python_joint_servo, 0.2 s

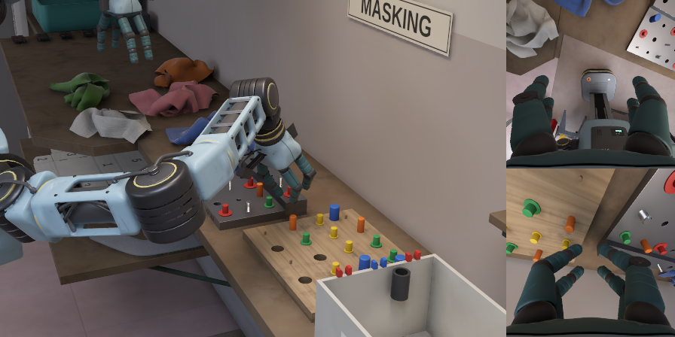R joints 128 70 -113 101 -87 77 118, 544 -358 86, 44 2 -90, -3 100 1, 21, tips 19 -19 131, 19 18 131, -19 18 131, -19 -18 131. L joints 148 5 -134 51 -27 107 -59, 486 103 271, 0 0 -100, 0 -100 0, 112, tips 19 66 131, 19 -66 131, -19 -66 131, -19 66 131. Torso joints 473. Base. Camera -342 -1242 667, 61 68 -40, 75 -67 0
right.servo_j([2.229, 1.221, -1.973, 1.758, -1.527, 1.335, 2.061])
right.gripper.move(0.021)
right.move_thumb(0.019, -0.019, 0.131)
right.move_index(0.019, 0.018, 0.131)
right.move_middle(-0.019, 0.018, 0.131)
right.move_ring(-0.019, -0.018, 0.131)
left.servo_j([2.575, 0.088, -2.343, 0.883, -0.472, 1.860, -1.026])
left.gripper.move(0.112)
left.move_thumb(0.019, 0.066, 0.131)
left.move_index(0.019, -0.066, 0.131)
left.move_middle(-0.019, -0.066, 0.131)
left.move_ring(-0.019, 0.066, 0.131)
torso.move(0.473)
base.move(0.000, 0.000, 0.000)

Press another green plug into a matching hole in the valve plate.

right.servo_j([2.247, 1.366, -1.967, 1.755, -1.582, 1.399, 2.003])
right.move_index(0.019, 0.018, 0.132)
right.move_ring(-0.019, -0.017, 0.131)
